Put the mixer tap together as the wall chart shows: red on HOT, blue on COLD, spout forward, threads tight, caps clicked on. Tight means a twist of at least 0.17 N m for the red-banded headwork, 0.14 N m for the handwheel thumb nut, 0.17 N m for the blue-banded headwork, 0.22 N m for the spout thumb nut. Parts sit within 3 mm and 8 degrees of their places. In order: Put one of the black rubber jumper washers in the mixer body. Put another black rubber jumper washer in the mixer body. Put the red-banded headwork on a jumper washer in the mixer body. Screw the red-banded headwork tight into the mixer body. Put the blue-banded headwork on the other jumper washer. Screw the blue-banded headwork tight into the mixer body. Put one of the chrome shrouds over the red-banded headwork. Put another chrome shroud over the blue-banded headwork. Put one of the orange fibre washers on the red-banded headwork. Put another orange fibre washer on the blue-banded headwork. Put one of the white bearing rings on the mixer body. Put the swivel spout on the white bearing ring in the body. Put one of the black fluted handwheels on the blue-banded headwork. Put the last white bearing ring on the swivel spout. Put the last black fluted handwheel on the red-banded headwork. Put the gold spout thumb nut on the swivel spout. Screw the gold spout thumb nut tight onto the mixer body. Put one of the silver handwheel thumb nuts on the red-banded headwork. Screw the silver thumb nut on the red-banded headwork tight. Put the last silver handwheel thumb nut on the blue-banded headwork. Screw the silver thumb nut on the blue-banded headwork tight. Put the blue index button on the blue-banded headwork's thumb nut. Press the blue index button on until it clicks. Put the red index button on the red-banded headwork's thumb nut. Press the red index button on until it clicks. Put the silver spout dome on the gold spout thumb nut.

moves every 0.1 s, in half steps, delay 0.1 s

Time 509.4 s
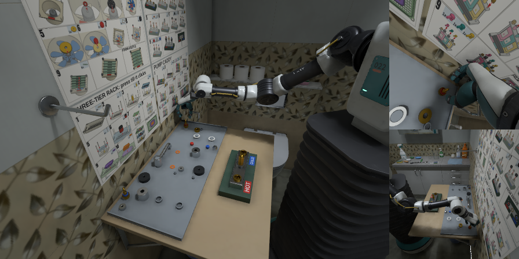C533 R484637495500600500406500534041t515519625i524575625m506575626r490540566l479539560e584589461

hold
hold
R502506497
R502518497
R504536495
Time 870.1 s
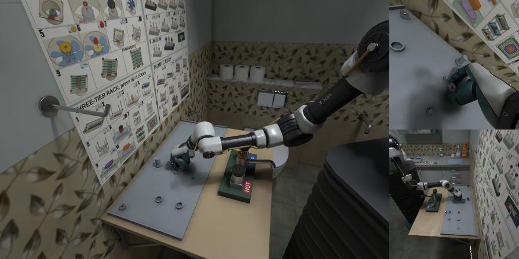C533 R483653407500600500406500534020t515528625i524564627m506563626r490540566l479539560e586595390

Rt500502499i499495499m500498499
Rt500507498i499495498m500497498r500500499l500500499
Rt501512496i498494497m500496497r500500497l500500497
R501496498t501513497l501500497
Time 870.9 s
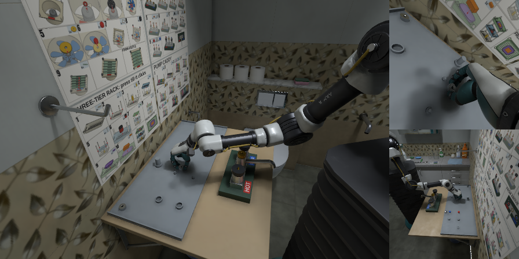C533 R483650407500600500406500534017t515530624i524562626m506561625r490540562l479540556e586595391

R500416500r500500497l500500498
R501402498
R500398497r500501497l500501498
R501406498
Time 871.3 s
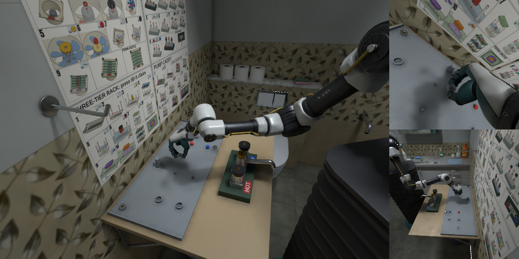C533 R483632407499600500406499534017t515530624i525561626m507561625r490540559l479540553e587591398

R501426498
R501450498r500501499l500501499
R500474497
R500488497
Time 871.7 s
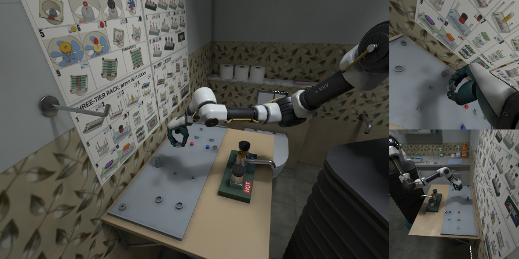C533 R483619407500600500406500534017t515530624i525561626m507561625r490541557l478541552e586586405

Rt502512497r499501499l500500499
hold
hold
B498505497
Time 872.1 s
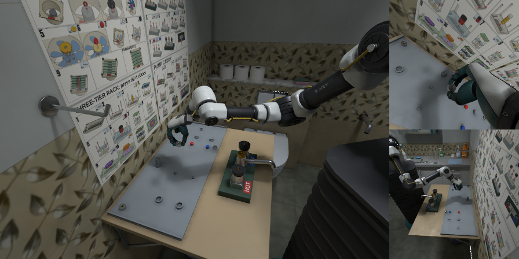C533 R483618407500600500406500534017t515530624i525561626m507561625r490542556l478542551e585585406

B495514492
B491523486
B488532480
B485541475
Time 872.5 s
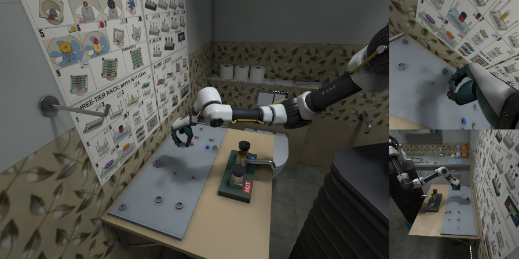C533 R489619405500600500407500537017t515530624i525561626m507561625r490542556l478542551e590586401

B483546472
B482550470
B481553468
B481553467
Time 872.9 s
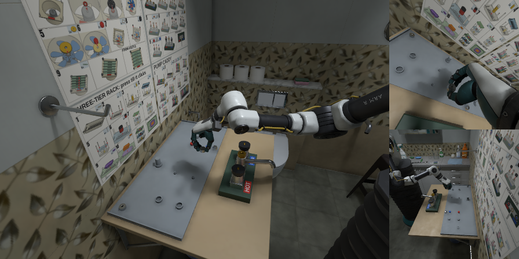C533 R509618396500600500411500545017t515530624i525561626m507561625r490542556l478541551e608586385

B481552468
B482549470
B484543474
B487537477
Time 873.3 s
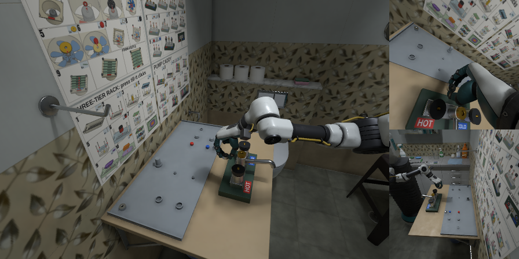C533 R530618385500600500415500553017t515530624i525561626m507561625r490542556l478541551e627585365

B490529483
B492520488
B496510494
hold
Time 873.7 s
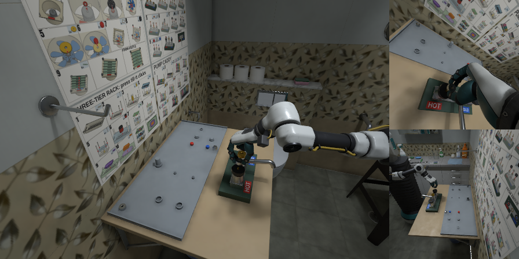C533 R539618379500600500418500557017t515530624i525561626m507561625r490542556l478541551e637585353

hold
hold
hold
hold
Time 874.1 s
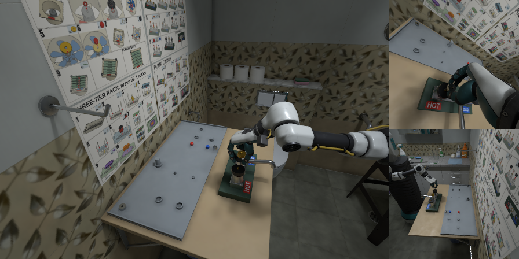C533 R539619380500600500418500557017t515530624i525561626m507561625r490542556l478541551e638585352

hold
hold
hold
hold
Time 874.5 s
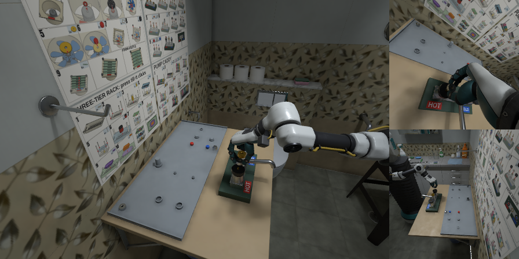C533 R539618379500600500418500557017t515530624i525561626m507561625r490542556l478541551e637585352

Rt502513496r500501500
R500496497500496500500
R500496497500482500500
R501496498500462500500
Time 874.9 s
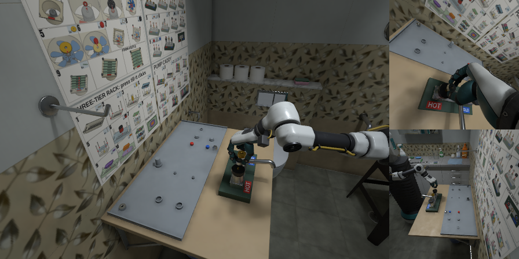C533 R539618379500600500416500555016t516530624i525561626m507561625r490543556l478541551e638585352

R503498500500438500500
R502498501500420500500
R502498501500416500500
R500496500499420502500
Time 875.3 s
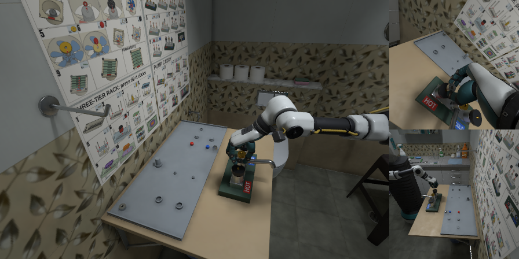C533 R539619380501600500400501510016t516530624i525561626m507561625r490543556l478541551e642576361

R500496500499420502500
R499496502500420500500
R500496500500420500500
R500498500499418502500
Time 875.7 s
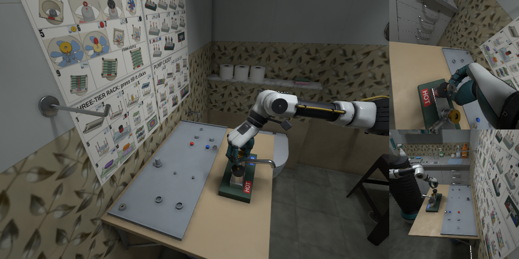C533 R539619381501600500412501453016t516530624i525561626m507561625r490543556l478541551e635570365

R500498500499418502500
R500500497500438500500
R501504496500466500500
R504510495501486498500
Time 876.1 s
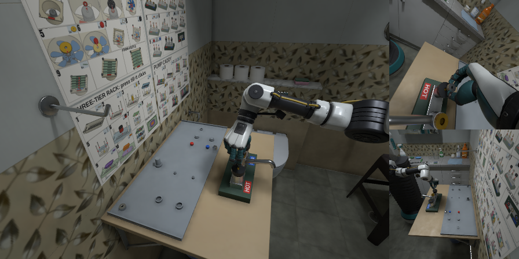C533 R539620381499600500446499416016t516530624i525561626m507561625r490543556l478541551e617570360

R504514498
R504514498
R501508498500500500500
R501502498
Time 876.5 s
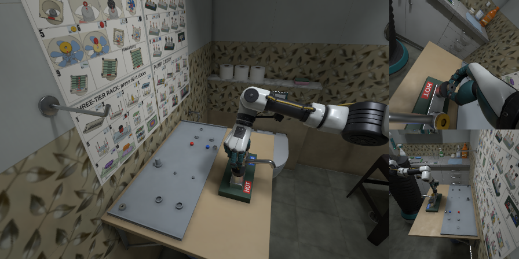C533 R539623381500600500449500414016t516530624i525561626m507561625r490543556l478541551e614571358

hold
hold
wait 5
R505494496
Rm499496499
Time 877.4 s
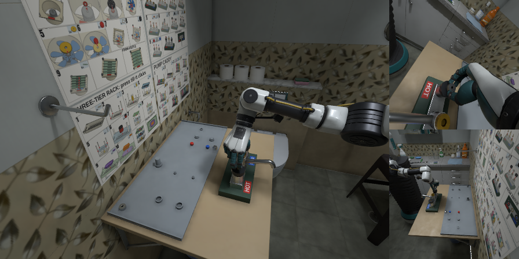C533 R539624381500600500449500414016t516530624i525561626m507561625r490543556l478541551e613571358

hold
hold
R500496497
R498498496
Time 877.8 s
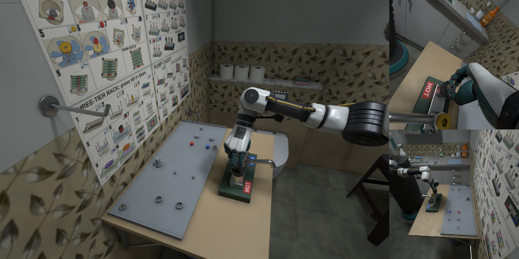C533 R539624381500600500449500414016t516530624i525561626m506562626r490543556l478541551e614571358

R499500494t502510498
R502500497t501508498i498493498m501497499
R504500498
R502502497i498494498
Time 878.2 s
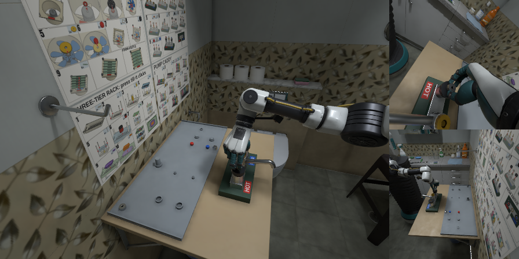C533 R539624380500600500449500414017t516530624i525561626m506561626r490543556l478541551e613571358

R502502497
R502502497
hold
R502500497
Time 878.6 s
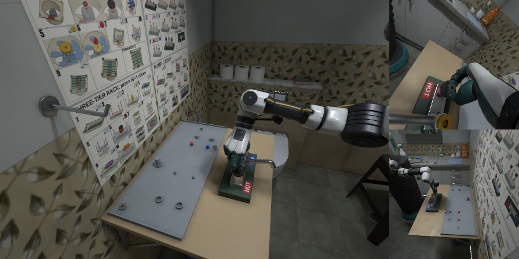C533 R539626380500600500449500414017t516530624i524561626m507561626r490543556l478541551e613571357

hold
hold
R501498498502516501500t501513496i499492497m500496498
R501498498502534501500t502519494i498489497m499493497
R503498500500554500500t502521493i498489496m499492497
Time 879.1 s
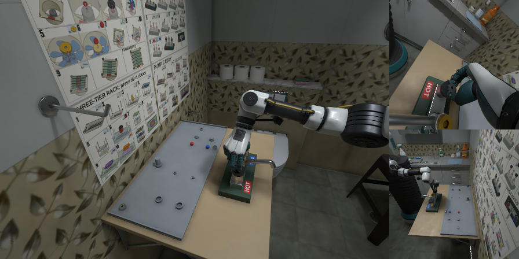C533 R539626380500600500445500416017t516529624i524561626m507561625r490543556l478541551e615572358

R501498498500572500500t502522492i498488496
R501498498500580500500m500492497
R501496498500580500500t502521493
R500496497499578502500t503520493
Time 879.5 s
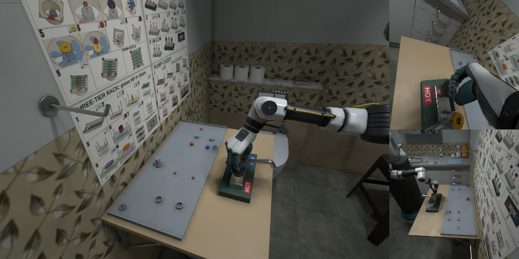C533 R539626381501600500417501445015t515531624i525561626m506561625r490543556l478541551e631574362

R500496497500576503500t503519494
R500496497502578501500t503518494i497490497m500493497
R498496496500582500500t503517495
R498496496500590500500t503516495m500494497
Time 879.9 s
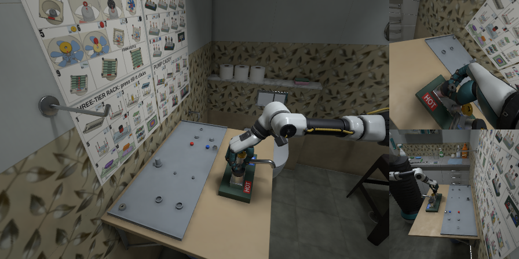C533 R539626381500600500400500505015t515531624i525561626m506561625r490543556l478541551e641578360

R500496497500598500500t503515496i497491497m500494498
R498496499500604500500t503514496
R498496499501608498500m500495498
R500498497501610498500i498492497
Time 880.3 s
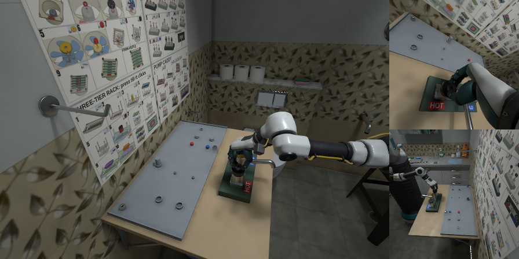C533 R539626381499600499427500569016t515530624i524561626m506561625r490543556l478541551e635590345

R500498497501608498500t503514496
R498496499500608497500
R500496500500608497500t503516495m500495498
R500496497498610499500t503518494i498491497m500494497
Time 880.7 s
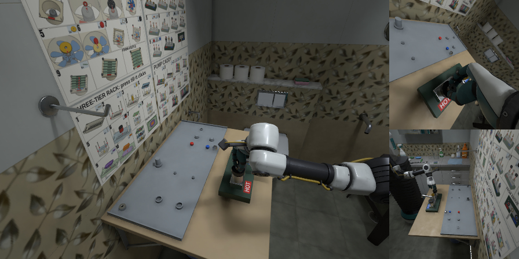C533 R539626381499600500499500600016t515530624i524561626m506561625r490543556l478541551e615593330

R500496497498610499500t504519493i498490497m500493497
R501496498500604497500t504520493
R501496498500594497500t505522493i498489497m500491497
R501494498498560499500i498489496m499491496
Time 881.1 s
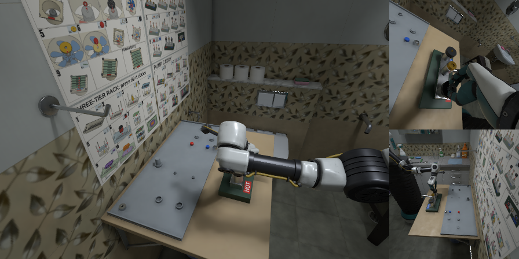C533 R539626381499600500570500571016t514530624i524561626m506561625r490543556l478541551e594582326

Ri498488496m499490496
Rt505519493i498488496m500491496
Rt505518494i498490497
Rt504514496i498492498m500494498
